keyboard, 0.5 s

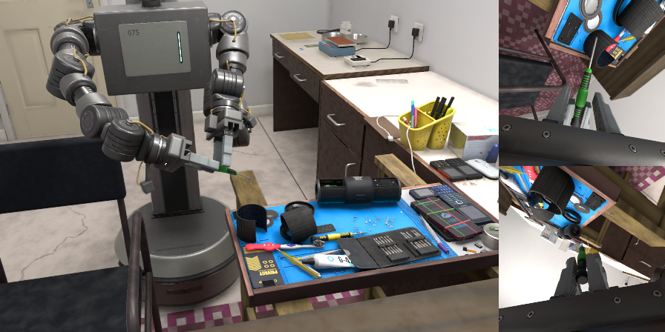R -102 469 917, 86 45 23, -48 59 65, 16. L -78 471 932, -5 71 -70, 48 -59 -64, 36. Camera 611, -1 46 89, 100 3 0

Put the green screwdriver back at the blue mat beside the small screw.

R> x16 L> x36
